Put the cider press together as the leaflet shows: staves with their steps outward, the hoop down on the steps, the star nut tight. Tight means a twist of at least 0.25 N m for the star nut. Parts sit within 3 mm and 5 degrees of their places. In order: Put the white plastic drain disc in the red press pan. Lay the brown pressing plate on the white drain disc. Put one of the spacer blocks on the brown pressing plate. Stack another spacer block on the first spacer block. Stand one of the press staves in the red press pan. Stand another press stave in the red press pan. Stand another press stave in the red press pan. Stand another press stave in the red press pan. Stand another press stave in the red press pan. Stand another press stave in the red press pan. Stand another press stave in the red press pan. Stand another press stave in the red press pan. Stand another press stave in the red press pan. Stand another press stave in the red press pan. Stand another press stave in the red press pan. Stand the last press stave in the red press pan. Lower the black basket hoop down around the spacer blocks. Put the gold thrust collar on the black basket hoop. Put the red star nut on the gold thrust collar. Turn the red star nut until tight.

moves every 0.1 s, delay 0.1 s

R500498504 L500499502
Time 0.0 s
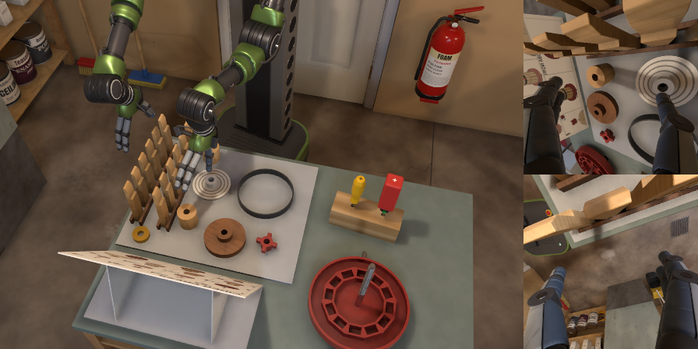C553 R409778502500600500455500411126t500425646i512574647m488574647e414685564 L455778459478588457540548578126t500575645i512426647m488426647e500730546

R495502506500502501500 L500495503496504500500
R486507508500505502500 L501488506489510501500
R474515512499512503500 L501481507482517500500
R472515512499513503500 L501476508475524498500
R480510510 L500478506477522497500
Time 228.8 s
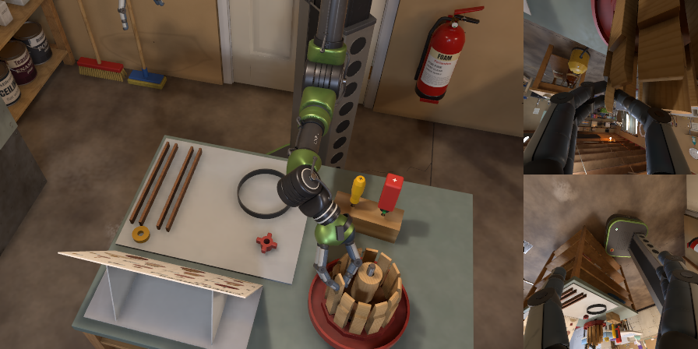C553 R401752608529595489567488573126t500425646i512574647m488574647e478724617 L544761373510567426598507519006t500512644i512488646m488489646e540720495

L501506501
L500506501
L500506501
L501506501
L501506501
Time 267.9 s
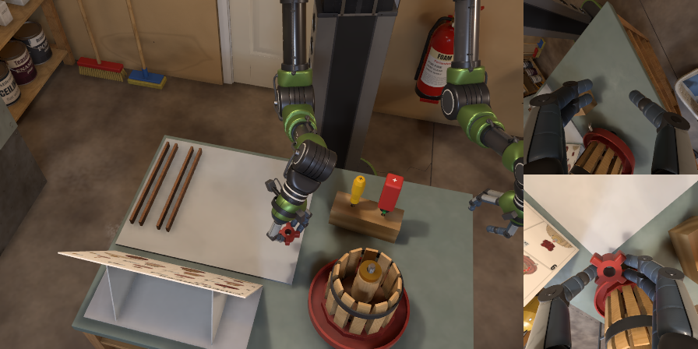C553 R521764407503600502571497571034t500475644i512526647m488526646e525743495 L643774425471589536552546428052t500535646i512466646m488466647e638743499

R548449462499471499500
R550450462499471500500
R552452462499472501500
R553458464498474501500
R552467465498478500500
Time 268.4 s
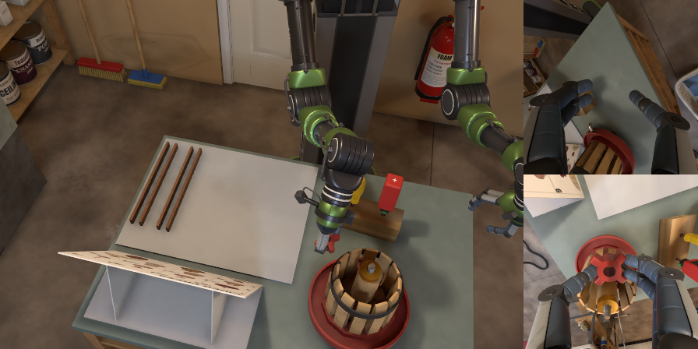C553 R542744390501600503535497594034t500475644i512526647m488526646e534727479 L643774425471589536552546428052t500535646i512466646m488466647e638743499

R548479470498483500500
R540491476498487500500
R528502484499492500500
R516510491499495500500
R506512497
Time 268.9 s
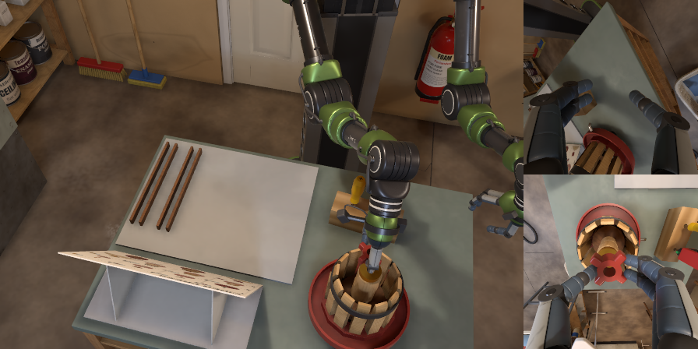C553 R561739378500600502513498599034t500475644i512526647m488526646e541717472 L643774425471589536552546428052t500535646i512466646m488466647e638743499

R501508500
hold
hold
hold
hold
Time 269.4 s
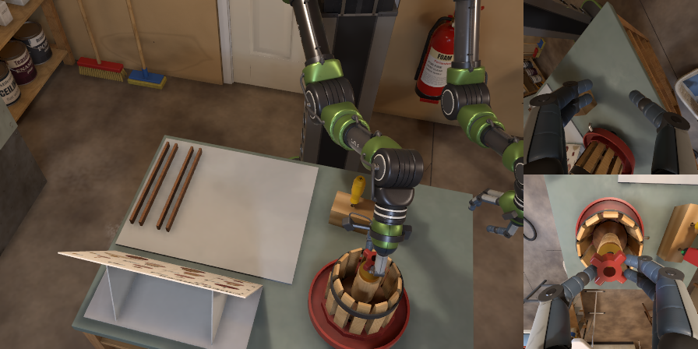C553 R561741378500600501513499599034t500475644i512526647m488526646e541717473 L643774425471589536552546428052t500535646i512466646m488466647e638743499

hold
hold
hold
Ri500486496m500486496
hold
R499499502
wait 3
R499499502
R499501502500500499500
R499503502
R499505502
R499505501
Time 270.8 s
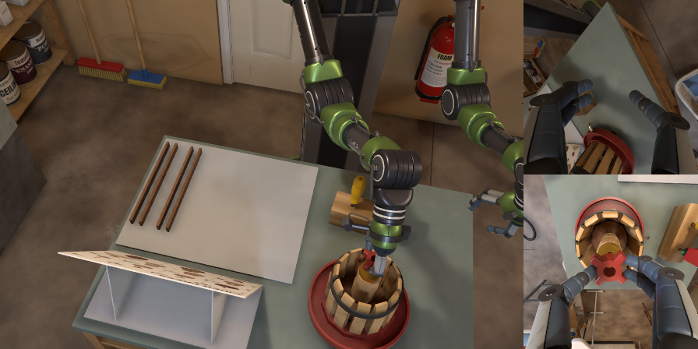C553 R561743378501600501513499599034t500475644i512526647m488526646e541718473 L643774425471589536552546428052t500535646i512466646m488466647e638743499

R499505501
R500503501
R500502502500501500500
R499501502500507500500
R499500501500513500500
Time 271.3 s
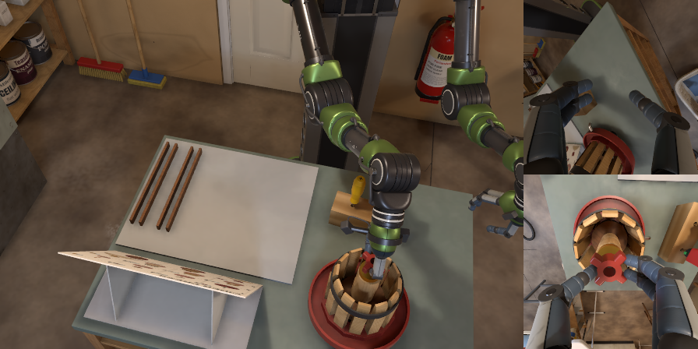C553 R561745378501600501513499599033t500475644i512526646m488526646e541719473 L643774425471589536552546428052t500535646i512466646m488466647e638743499

R499500501500519500500
R500500501500522500500
R500500501500524500500
R499500501500525500500
R499499501500523500500
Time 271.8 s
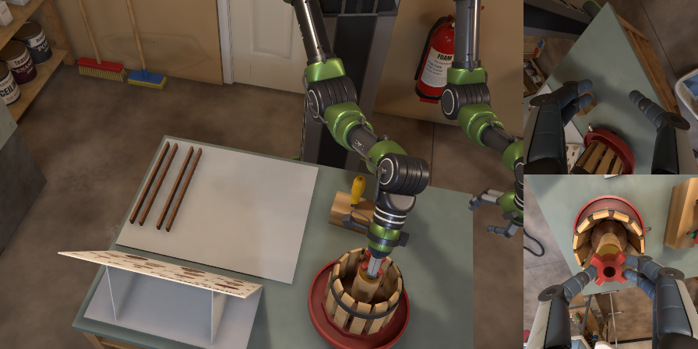C553 R561745378502600501541498591033t500475644i512526646m488526646e544716472 L643774425471589536552546428052t500535646i512466646m488466647e638743499

R499499501499520500500
R499499501499514501500
hold
hold
hold
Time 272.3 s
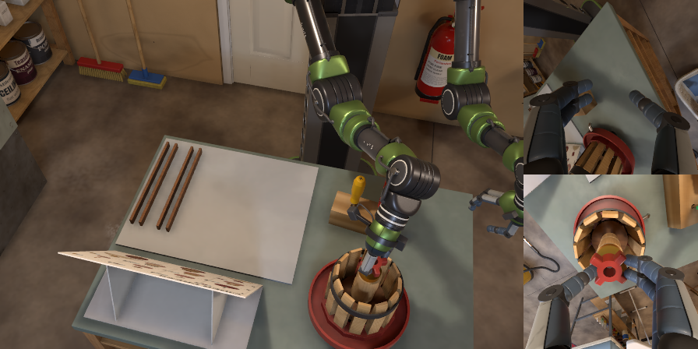C553 R561745378501600500561499579033t500475644i512526646m488526646e545713471 L643774425471589536552546428052t500535646i512466646m488466647e638743499

R499499501500500500500
hold
R499500501t500507498i500493498m500493498
Rt500501500i500499500m500499500
Rt500498500i500501500m500501500
Rt500497500i500503500m500503500
Rt500496500i500504500m500504500
Rt500493500i500506500m500506500
Ri500506500m500506500
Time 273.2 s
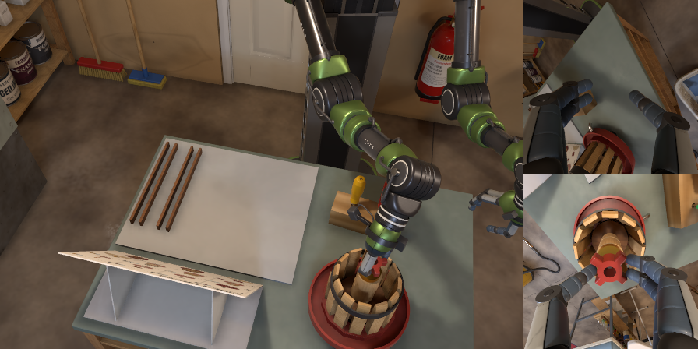C553 R561745378501600500561499579043t500470645i512531647m488531646e545713471 L643774425471589536552546428052t500535646i512466646m488466647e638743499

Rt500495501i500504500m500504500
Rm500501500
hold
R501498504t500496500i500504500m500504500
R504497508t500496500
R503497510
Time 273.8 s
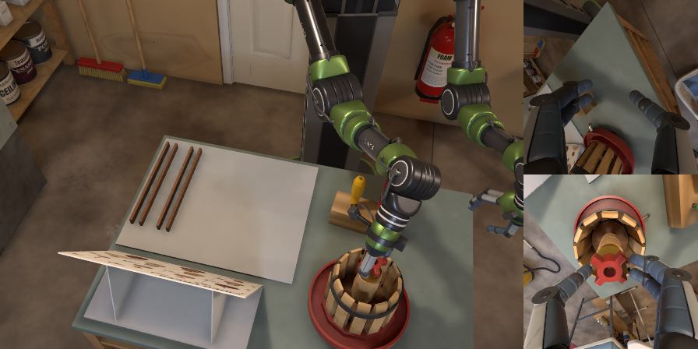C553 R562745378501600500561499579055t500463646i512536647m488535646e546714471 L643774425471589536552546428052t500535646i512466646m488466647e638743499

R499497511
R493498512500499500500
R490500516500498500500
R491500522500497500500
R496501528501497500500
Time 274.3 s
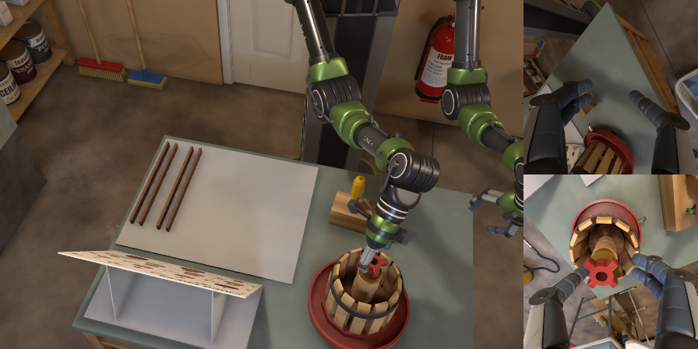C553 R561744383501600500560499580060t500460646i512538646m488538646e544720475 L643774425471589536552546428052t500535646i512466646m488466647e638743499

R505500530501496500500
R516500527501496500500
R524500518500496500500t500502500
R529500508500497500500t500503500
R529500496500497500500
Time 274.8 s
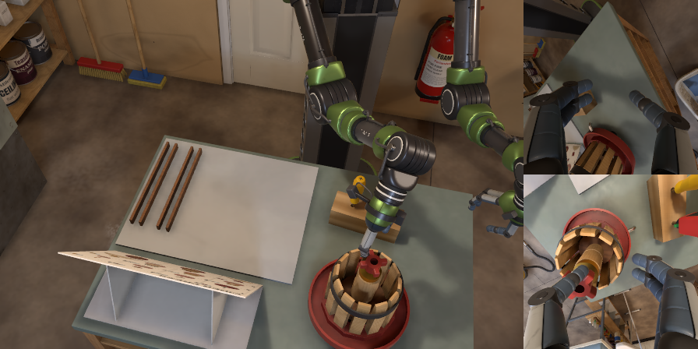C553 R565745393501600500555499583061t500459646i512538646m488538646e547725481 L643774425471589536552546428052t500535646i512467646m488466647e638743499

R525499485500496499500
R516500477500496499500t500502499
R506499472500496499500
R494500472500496500500
R483500475500496500500t500497500
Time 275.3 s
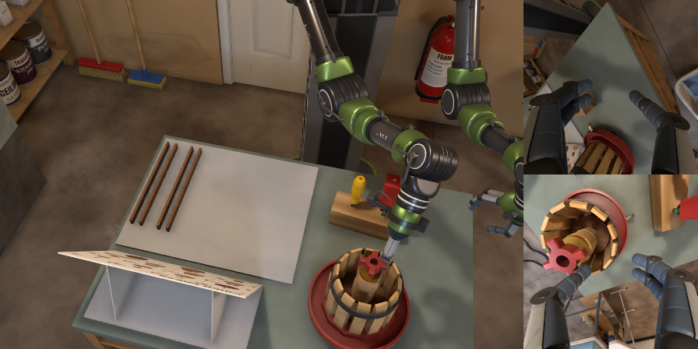C553 R573745385501600501551498586056t500465645i512538646m488538646e550716475 L643774425471589536552546428052t500535646i512466646m488466647e638743499

R473500483499496500500
R468500493499496500500t500495501
R467500504499497499500
R469500515500497500500t500496501
R476500524500497500500
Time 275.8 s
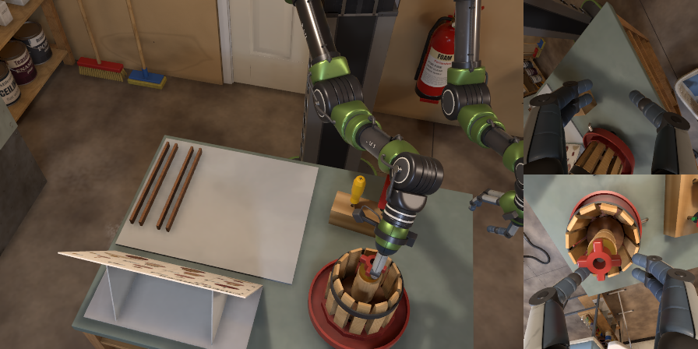C553 R563745380501600501546499589060t500461645i512538646m488538646e544718474 L643774425471589536552546428052t500535646i512466646m488466647e638743499

R486500531500496500500
R498500532500496500500
R509500530500496500500t500502500
R519500524501497500500t500503500
R527500516501497500500t500504499
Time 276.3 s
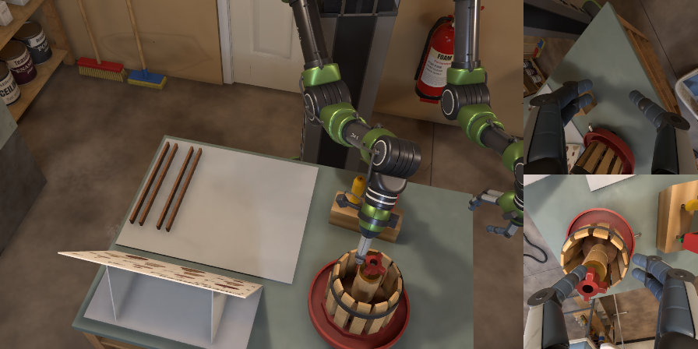C553 R561746392501600500540499591063t500457646i512538646m488538646e542728482 L643774425471589536552546428052t500535646i512466646m488466647e638743499

R529500504501496500500t500505499
R528500493500496500500
R522500482500496500500t500503500
R514500475500496500500
R502500471500496500500
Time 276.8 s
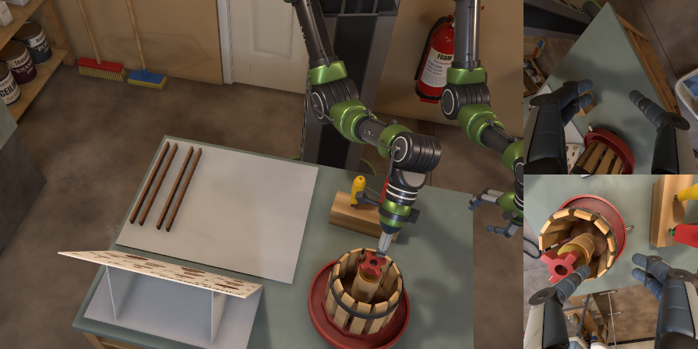C553 R571746390501600501536498593057t500463645i512538646m488538646e547723479 L643774425471589536552546428052t500535646i512466646m488466647e638743499

R490500472499496499500t500498500
R479500477499496499500
R471500485499496499500t500496501
R468500496500497500500t500496501
R467500507500497500500t500496501
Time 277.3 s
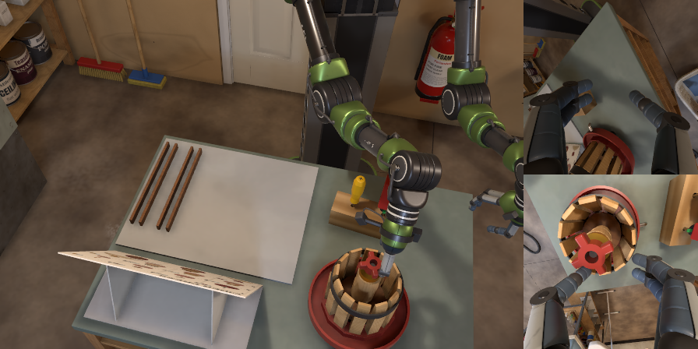C553 R566746380501600501530498595058t500463645i512538646m488538646e544719474 L643774425471589536552546428052t500535646i512466646m488466647e638743499

R472500518500497500500
R479500526500496500500
R490500530500496500500
R500500528500497500500t500501499
R506500522500498500500t500502499
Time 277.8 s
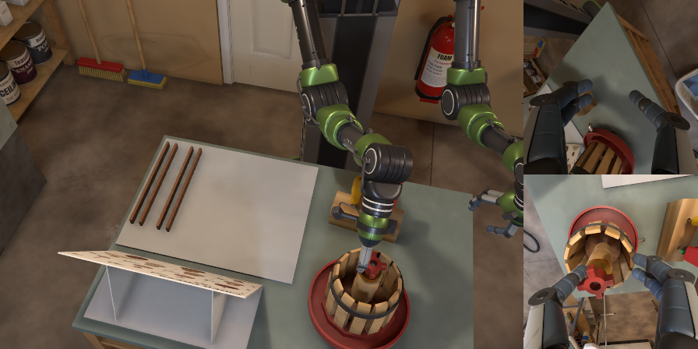C553 R557747389501600501525499597063t500457646i512538646m488538646e539728481 L643774425471589536552546428052t500535646i512466646m488466647e638743499

R509500516500498500500t500503499
R508500510t500504499
Rt500504500
Rt500504500
Rt500504500
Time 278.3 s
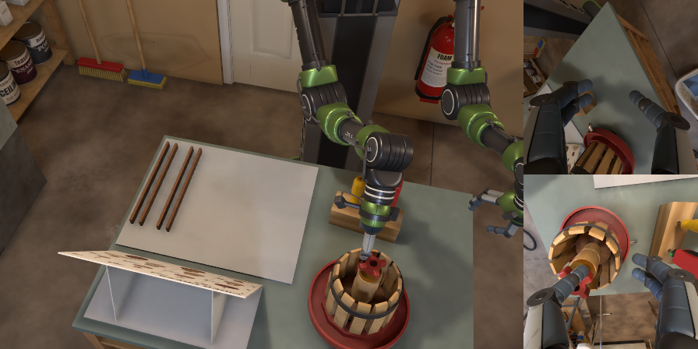C553 R559747393501600501523499597061t500460645i512538646m488538646e540730483 L643774425471589536552546428052t500535646i512466646m488466647e638743499

hold
hold
R504498503t500502500
R508498505501499501500
R515499506
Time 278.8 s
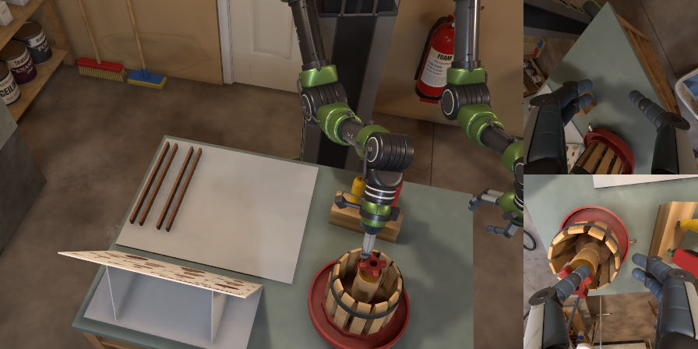C553 R560747393501600501523499597059t500462645i512538646m488538646e541730483 L643774425471589536552546428052t500535646i512466646m488466647e638743499

R520499504
R524500498500500500500
R525499491t500500501
R520500482
R513500475t500498500
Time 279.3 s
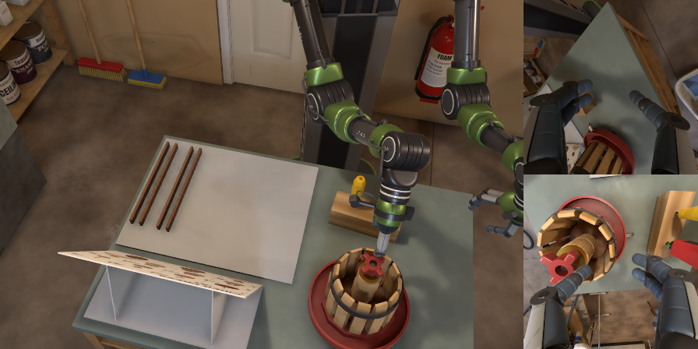C553 R569747392500600502523498597057t500464646i512538646m488538646e545726481 L643774425471589536552546428052t500535646i512466646m488466647e638743499

R501501471t500497500
R490500472
R479500478t500496500
R472500486t500496500
R469500497t500496500
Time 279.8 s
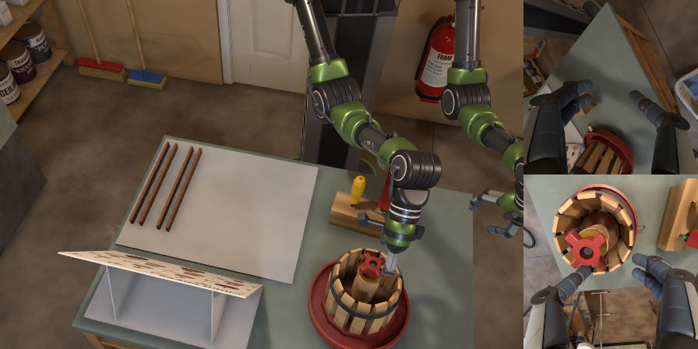C553 R568747381500600502523498597058t500462646i512538646m488538646e544719475 L643774425471589536552546428052t500535646i512466646m488466647e638743499

R469499507
R474499518
R481500526
R492500530
R502500532t500502500
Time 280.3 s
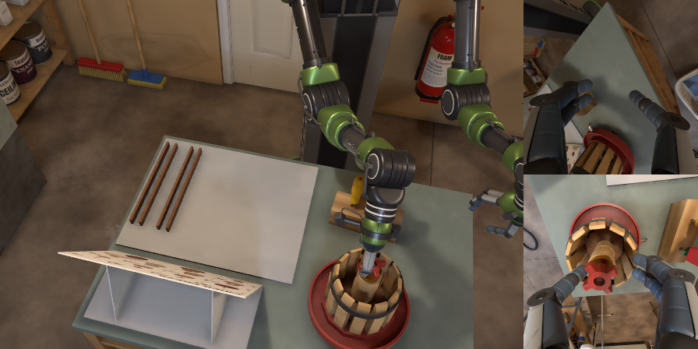C553 R557747385501600501523499597063t500457646i512538646m488538646e539727479 L643774425471589536552546428052t500535646i512466646m488466647e638743499

R514500528t500503500
R523500522t500504500
R528500511t500505500
R530500500t500504500
R528500489t500504500
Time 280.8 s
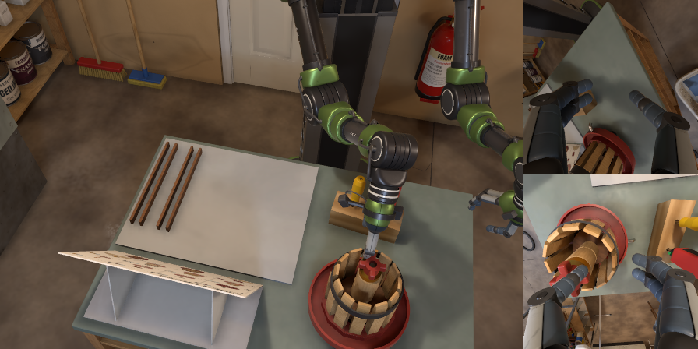C553 R564748394500600502523498597060t500460646i512538646m488538646e543730484 L642774425471589536552546428052t500535646i512466646m488466647e638743499

R522500480t500502500
R512500474
R501500471t500498500
R489500473t500497500
R479500478t500496500
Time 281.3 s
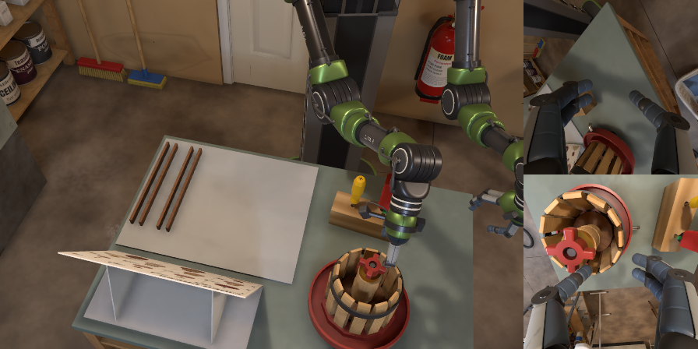C553 R570748384500600502523498597056t500464645i512538646m488538646e546721476 L643774425471589536552546428052t500535646i512466646m488466647e638743499

R475500487t500496500
R475500496t500496500
R479499502
R485499505t500503500i500496500m500496500
R492500502t500506500
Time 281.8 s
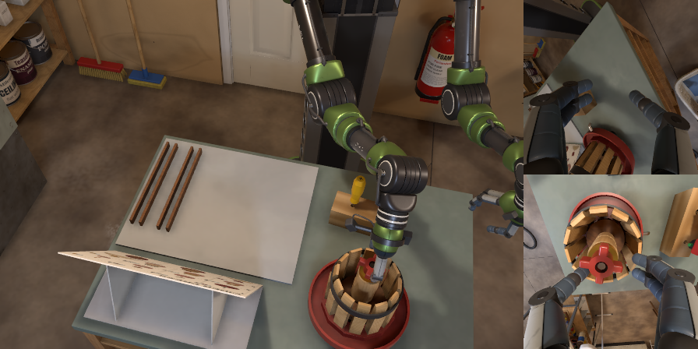C553 R562748380501600502523498597060t500460645i512538646m488538646e542721475 L643774425471589536552546428052t500535646i512466646m488466647e638743499

R498500497499499500500t500513498i500491499m500492499
R501500494t500518496i500488498m500488498
R502500494499498500500t500520495i500487497m500486497
Ri500490498m500490498
R502499500500500500500t500518495i500487497m500485497
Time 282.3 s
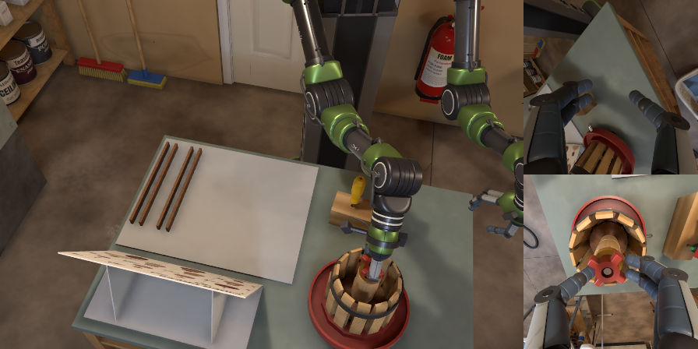C553 R561749378500600501521499598034t500475643i512525645m488527645e541720474 L643774425471589536552546428052t500535646i512467646m488466647e638743499

R502498501499507500500t500517495i500486497m500483496
R502499501499514500500
R502499500499520500500t500517495
R502499500500524500500m500484496
R502499500500525500500
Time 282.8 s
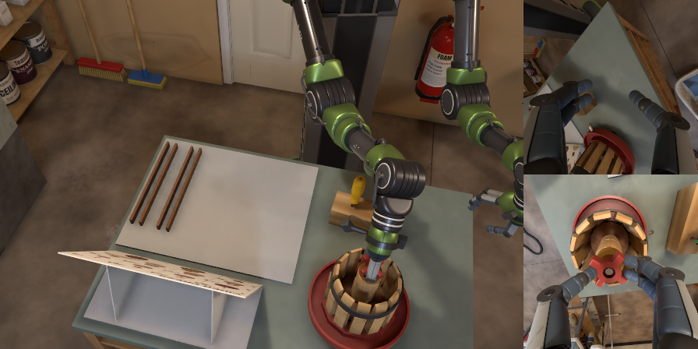C553 R561749378500600501540499592033t500476644i512524645m488527645e543718473 L642774425471589536552546428052t500535646i512466646m488466647e638743499

R502499500500525500500
R502499500499522500500
R502499500499519500500
R502499500499515500500
R502499500500511500500
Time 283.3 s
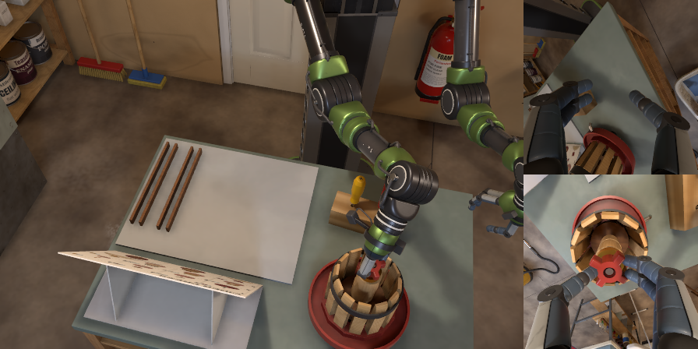C553 R561749378501600501564499577032t500476644i512524645m488527646e546713471 L643774425471589536552546428052t500535646i512466646m488466647e638743499

R502499500500507500500
hold
R502499500499503500500
hold
hold
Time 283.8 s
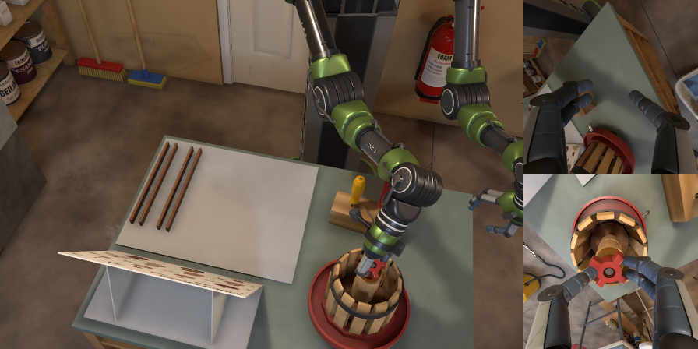C553 R561749378501600501569499573032t500475644i512523645m488527646e546712471 L643774425471589536552546428052t500535646i512466646m488466647e638743499

hold
R500499501500500500500
hold
hold
hold
R500499501500500500500
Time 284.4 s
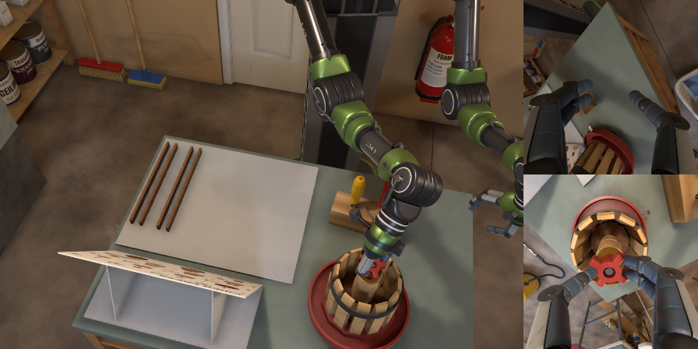C553 R561749378500600501568499573032t500475644i512523645m488527646e546713471 L643774425471589536552546428052t500535646i512466646m488466647e638743499

hold
hold
hold
R499499501500500500500
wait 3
Rt500514496i500490498m500486497
Rt500505499i500496499m500495499
Rt500499500i500501500m500501500
Rt500498500i500502500m500502500
Rt500497500i500503500m500503500
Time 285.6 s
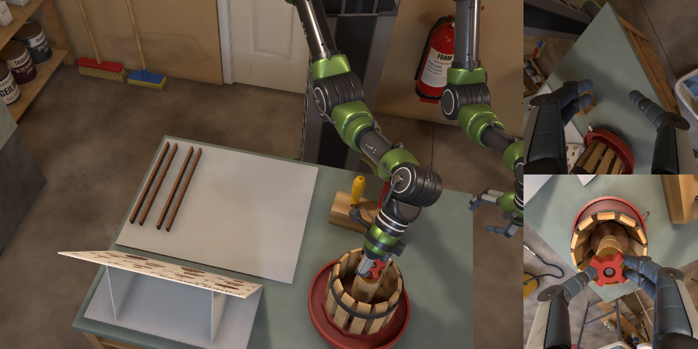C553 R561749378500600502567499574037t500473644i512526646m488529646e546712471 L643774425471589536552546428052t500535646i512466646m488466647e638743499

Rt500496500i500504500m500503500
Rt500491501i500509500m500507500
Rm500508500
Rt500494501i500506501m500505501
Rm500501501
R500498502t500498500m500499500
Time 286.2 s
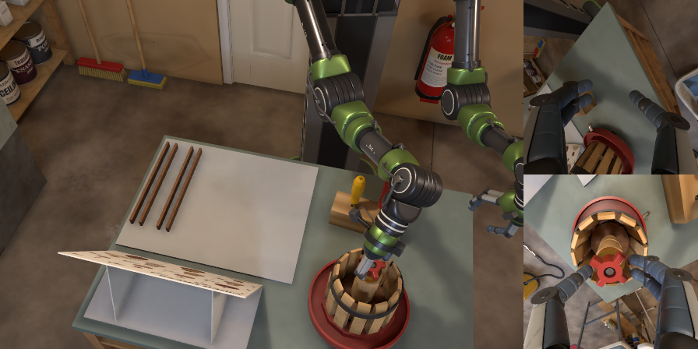C553 R561749378500600501567499574055t500464645i512536647m488537647e546712471 L643774425471589536552546428052t500535646i512466646m488466647e638743499

R501488502499503500500t500499500
R501475501t500496500i500503500m500502500
R500460506498503500500t500488500i500512500m500511500
R497450513498501500500m500512500
R494448524t500491500
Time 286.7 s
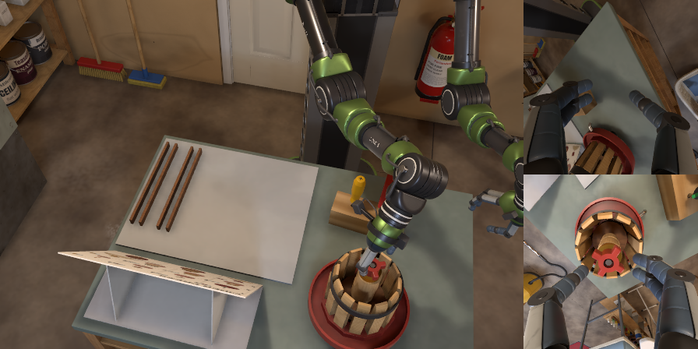C553 R561738379500600499570500572072t500455645i512544647m488544647e547711470 L643774425471589536552546428052t500535646i512466646m488466647e638743499

R491451533500500500500
R491460536
R492470532502500500500
R494482522
hold
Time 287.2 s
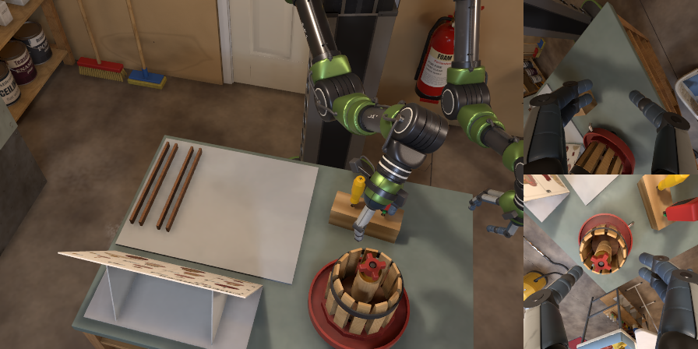C553 R558722392501600499570500572079t500451645i512547647m488548647e547715472 L643774425471589536552546428052t500535646i512466646m488466647e638743499

hold
R499499502
hold
hold
hold
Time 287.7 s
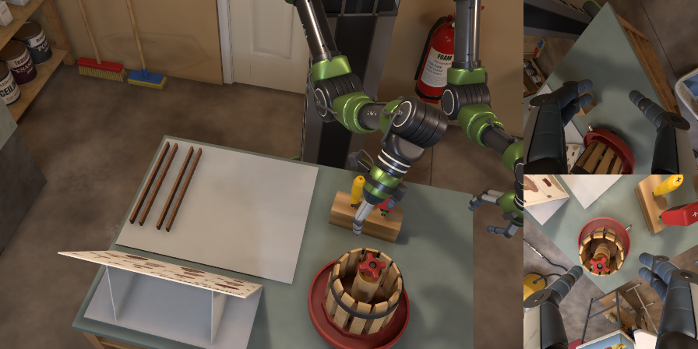C553 R558721392500600500570500572079t500451645i512547647m488548647e547714472 L643774425471589536552546428052t500535646i512466646m488466647e638743499

hold
hold
hold
hold
hold
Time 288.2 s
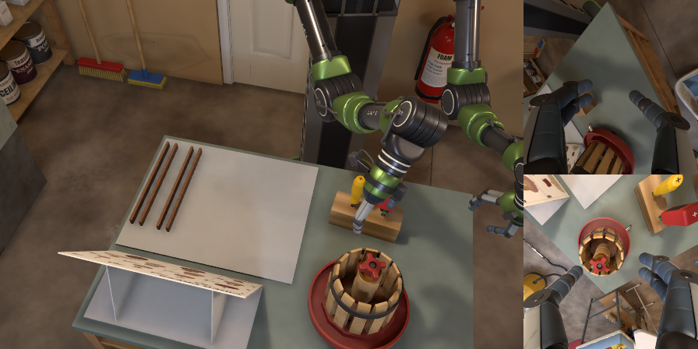C553 R558721392500600500570500572079t500451645i512547647m488548647e547714472 L643774425471589536552546428052t500535646i512466646m488466647e638743499

done
